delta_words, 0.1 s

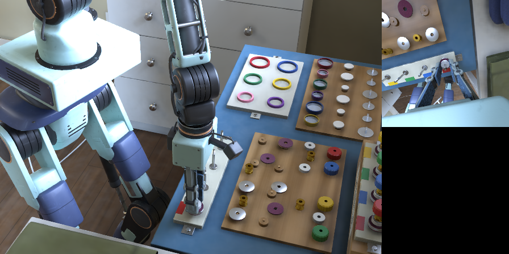R 10 824 809, 0 100 0, -30 0 -95, 24. Base. Camera 873, 0 62 78, 100 0 0

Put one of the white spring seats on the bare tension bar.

R down 1 open 15 B500500500
